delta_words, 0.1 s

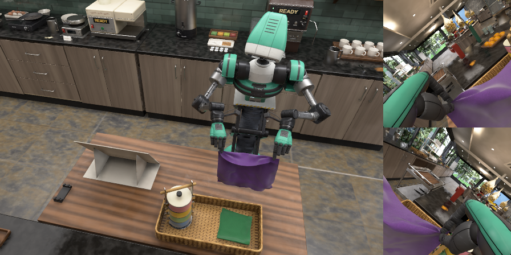R 155 969 896, 2 91 -41, 1 -41 -91, 0, tips 14 32 124, 18 45 124, 6 45 62, -10 43 56, -22 42 51. L 403 961 851, -15 90 -40, 34 43 83, 0, tips 14 -39 125, 16 -53 126, 6 -45 63, -10 -43 56, -22 -42 51. Base. Camera 2103, 1 67 74, 100 -1 0

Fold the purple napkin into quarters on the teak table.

R left 3 up 1 away 1t502520494i503482491m500500501r500500500l501499501 L right 4 down 1t503477491i505523490m500500500r500500500l501501501 B500500500
